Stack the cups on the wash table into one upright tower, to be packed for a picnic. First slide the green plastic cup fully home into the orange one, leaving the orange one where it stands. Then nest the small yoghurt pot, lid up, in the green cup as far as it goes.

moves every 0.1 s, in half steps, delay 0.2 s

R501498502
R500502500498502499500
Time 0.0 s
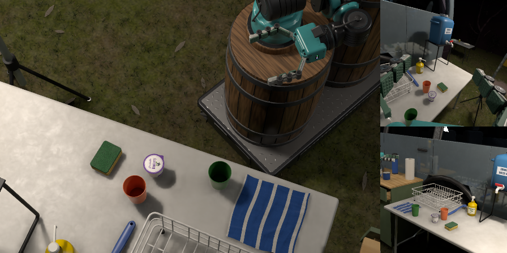C566 R534843445405507468469502595116

R498508499495506495500
R495520495489510490500
R492530492484516486500
R491536488478520481500
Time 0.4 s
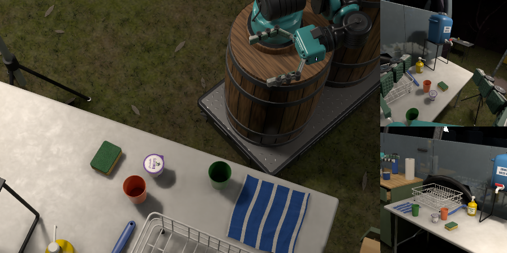C566 R534846445404509472473507596116

R490540486478522479500
R491542488478522479500
R491542488478522479500
R489540489475522478500
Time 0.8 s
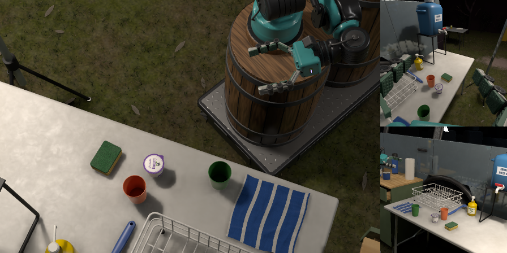C566 R531855442403520485490526596116

R491540488475522478500
R491542490478522479500
R491542488478522479500
R488542487478522479500
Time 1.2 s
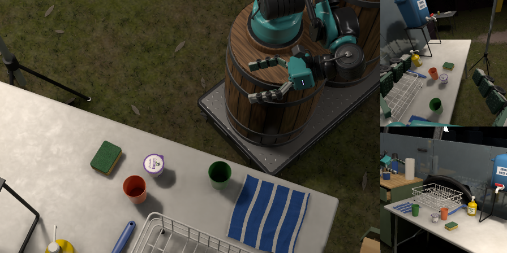C566 R529863439405532495509541591116

R489542489477520477500
R491540488475520478500
R491540488476522479500
R491542488478522479500
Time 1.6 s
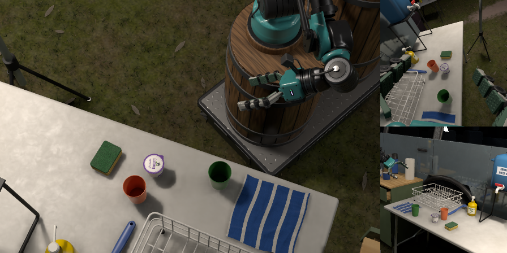C566 R527874436412548504533554577116

R491542488478522479500
R491540488475522478500
R490540486475520478500
R491540488476520479500
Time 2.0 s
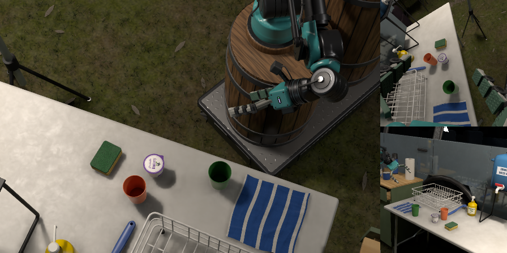C566 R524884433422562509554559560116

R491542488478522479500
R493542487478522479500
R492540486476520479500
R490540486476520479500
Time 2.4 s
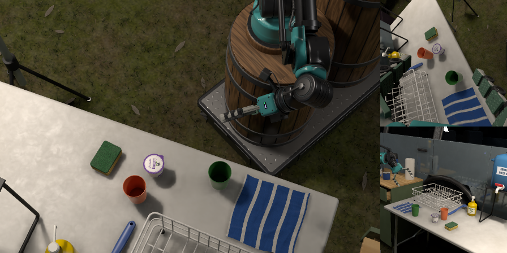C566 R523892430433574509570558542116

R491540488475522478475
R493540487475522478500
R493540487476522479500
R490540486476520479500
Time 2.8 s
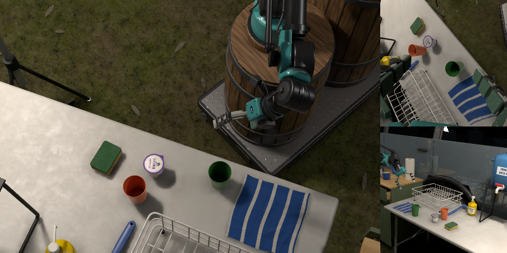C566 R520903426449586504585550516114

R490540486476520479500
R493540487476522479500
R493540487476522479500
R492540486476520479500
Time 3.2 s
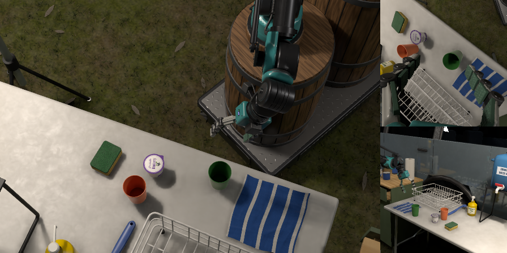C566 R518913423462593496592537493091

R492540486478520479500
R490540486478522479500
R490540486476522479500
R492546484476520479500
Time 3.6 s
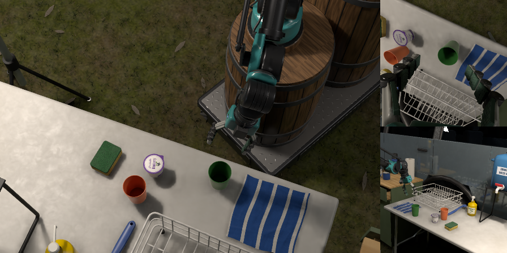C566 R516922419476596485594519472091

R491554482478520481500
R489554482484514486500
R492544486492508494500
R496526493
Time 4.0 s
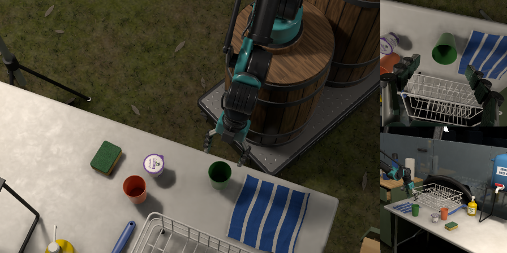C566 R515932416485595473591503458091

R499508498500500500500
hold
hold
hold
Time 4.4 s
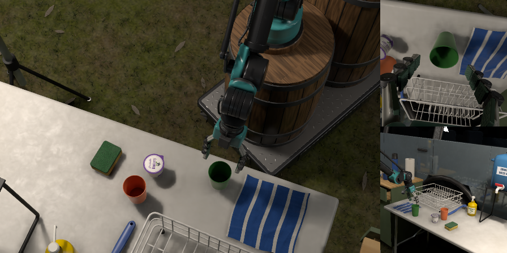C566 R513937414486595471590500456091

hold
hold
R502494501
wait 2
R501500502
R498510499
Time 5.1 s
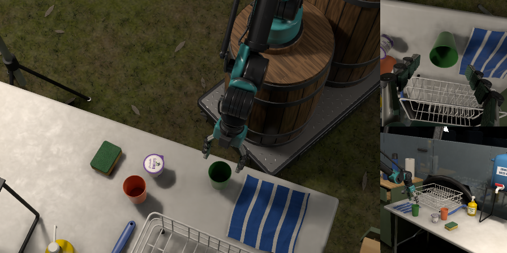C566 R514937414486595472590500457091

R496522493
R495534489
R494540487500500500472
R495532489
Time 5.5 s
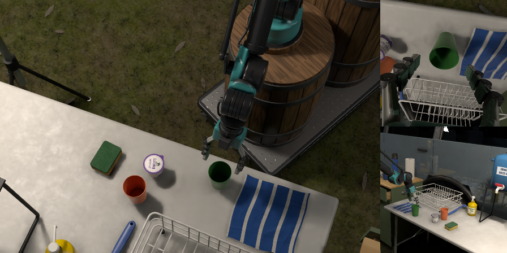C566 R513941413486595471590500457091

R498520492
R499508498
hold
R501498502
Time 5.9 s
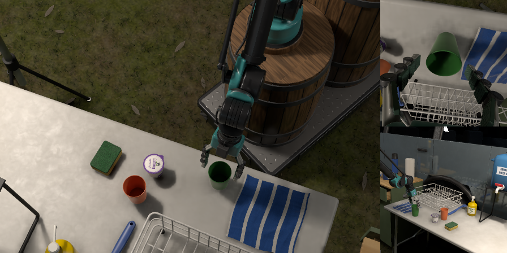C566 R512947411486595472590500456082

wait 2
R501498502500500500493
R501498502500500500504
R500496500
R500486500
R501470502
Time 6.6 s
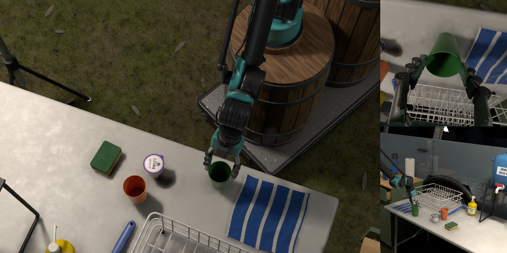C566 R512948411486595471590500456068

R497446503
R490424501498502501500
R476412496498504501500
R459408492500504500500
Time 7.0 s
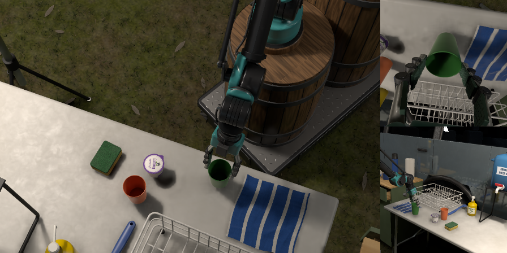C566 R512939411486595472590500456068

R435420490500506500500
R418436489498506501500
R403458486498506501500
R396476484499508502500
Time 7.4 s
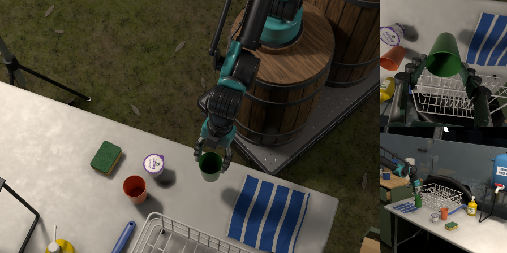C566 R501922409486595473588500453068

R394490483499508502500
R394496483501508502500
R395498485501506502500
R396498484499506502500
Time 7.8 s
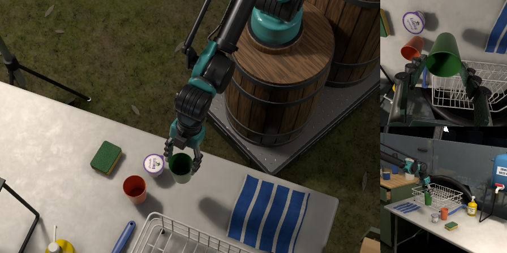C566 R478917405484595473586499449068

R401502485499506502500
R410506487
R438512492500504500500
R465516495
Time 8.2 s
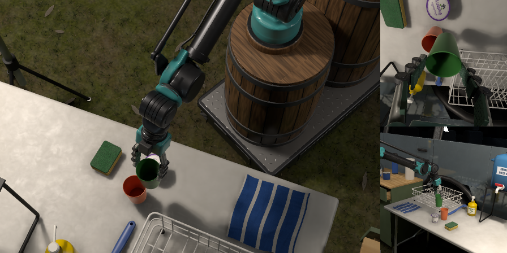C566 R459918402483595473584500446068

R487510497
hold
hold
hold
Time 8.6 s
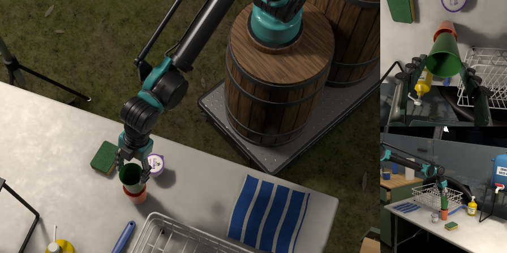C566 R449921400483595474583500444068

hold
R501510502
R500526500
R500540500
R500548500
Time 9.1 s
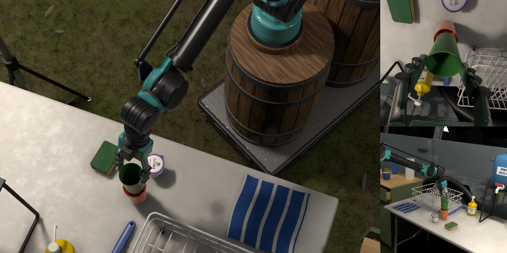C566 R449922400483595474583500444068

R500546500
R500536500
R501522502
R501514502
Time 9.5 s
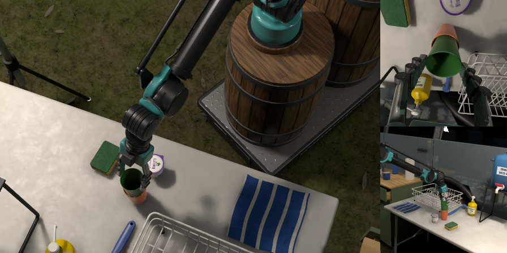C566 R449933399483595474583500444067

R502510501
R502508501
hold
R501504502
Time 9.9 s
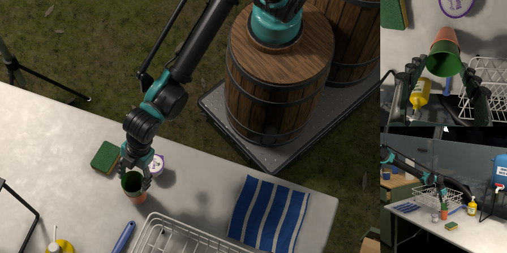C566 R449937400482595474583500444068

hold
hold
R501498502500500500500
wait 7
R501496502500500500518
hold
hold
hold
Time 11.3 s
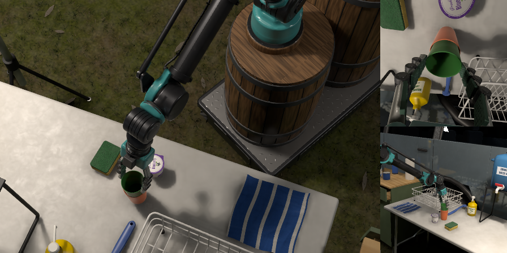C566 R449937400482595473583500444068

hold
hold
R502494499
R502484499
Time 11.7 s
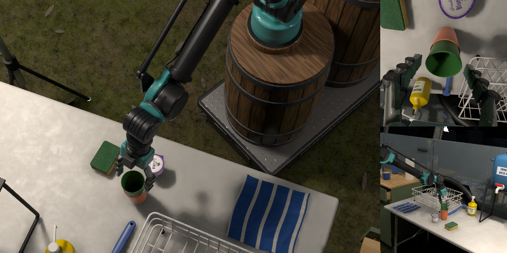C566 R449937400482595473583500444086

R503472505
R513466519
R526466536500502500500
R541476560499504502500
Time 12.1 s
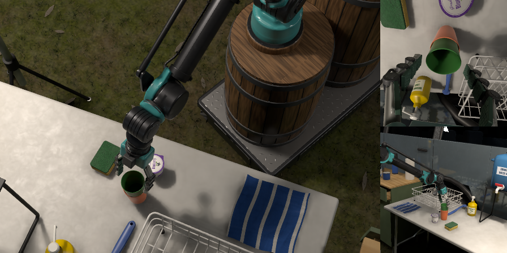C566 R449933400483595474583500444086

R551490575499506502500
R555506581498506501500
R549520574500506500500
R537534554500504500500
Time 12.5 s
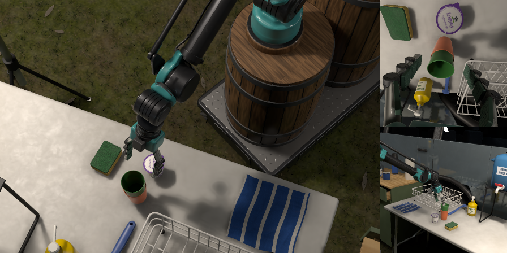C566 R458930414481594473581500442086

R523544533500504500500
R508540514
R501530502
R499514498
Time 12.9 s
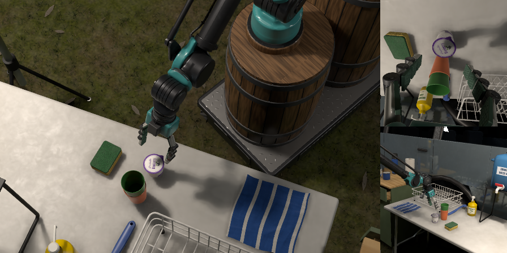C566 R465938424479594473579500439086

hold
hold
hold
R497512497
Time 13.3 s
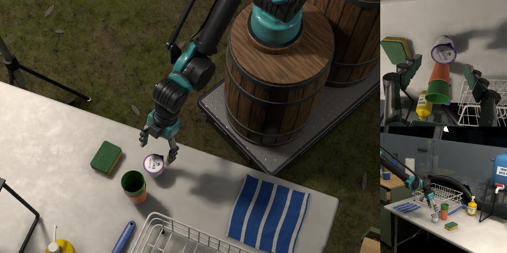C566 R465942424479594473579500439086

R494528493
R491540488
R491544488500500500473
R493536489
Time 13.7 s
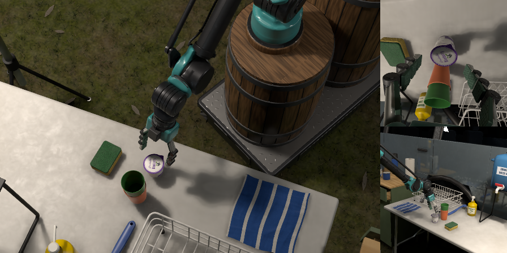C566 R463947422480594473579500439086

R496522493
R499510498
hold
hold
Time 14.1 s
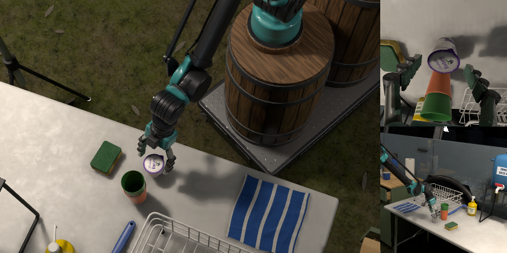C566 R462954420480594473579500439081

hold
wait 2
R500496500500500500495
hold
R501486502
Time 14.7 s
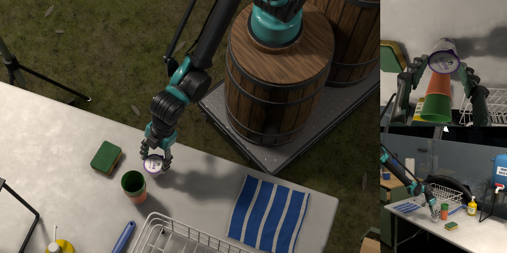C566 R462954420480594473579500439063

R501470502
R501446502
R500426500
R500408500
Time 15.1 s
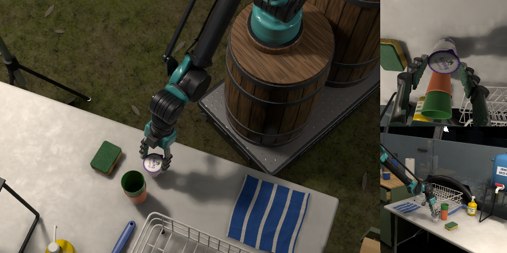C566 R462950420480594474579500439063

R499398496
R492396486
R485400473
R472416458
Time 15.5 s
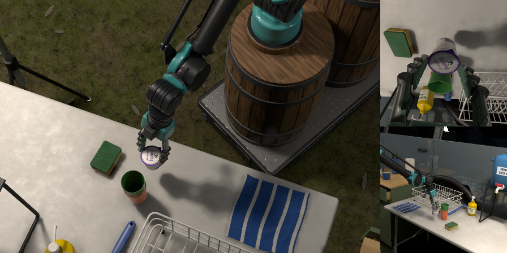C566 R461930420480594474579500439063

R462436444
R455464433
R457490433
R468510450
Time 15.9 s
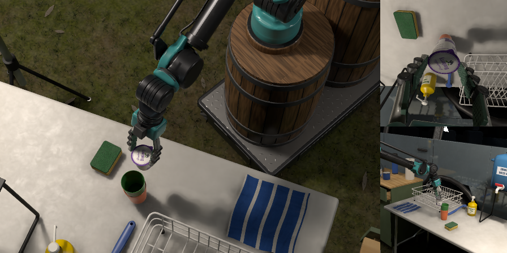C566 R455914409480595474579500439063

R483518474
R496510491
hold
hold
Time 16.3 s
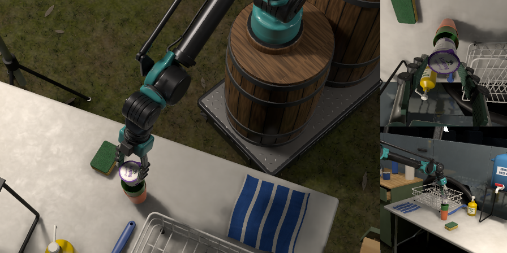C566 R449916400480594474579500439063

hold
R501510502
R501526502
R501540502
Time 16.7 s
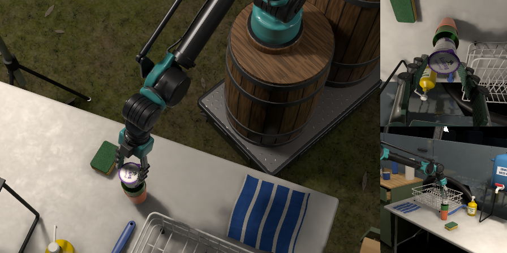C566 R449917400480594474579500439063

R502548501
R502548501
R501540502
R501524502
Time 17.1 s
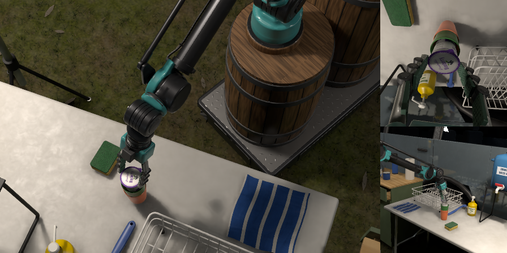C566 R449927400479594473579500439063

R501512502
R502508501
R502508499500498500516
hold
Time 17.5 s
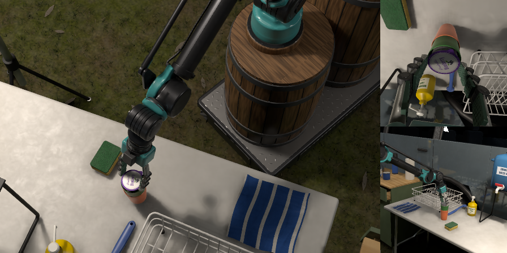C566 R449933400480594474579500439063

R501498502
hold
hold
hold
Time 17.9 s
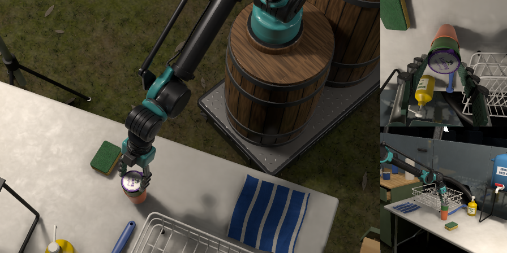C566 R449934400480594473580500439067

hold
hold
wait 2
R502480501500500500537
R503458503
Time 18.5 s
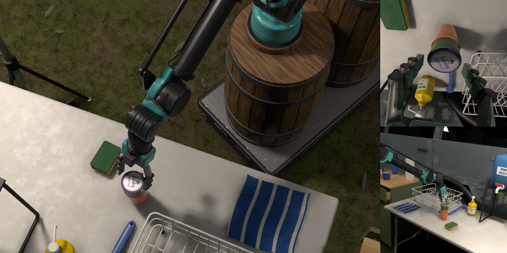C566 R449934400480594473580500439079

R507434511
R510414516
R516404521
R518408520
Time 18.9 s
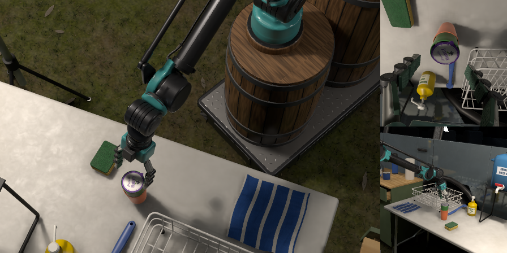C566 R450921402480594474580500439102

R515428517
R509452512
R504476507
hold
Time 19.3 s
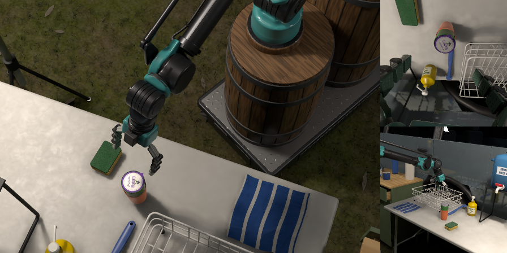C566 R453906405480594474580500439116

hold
hold
hold
hold
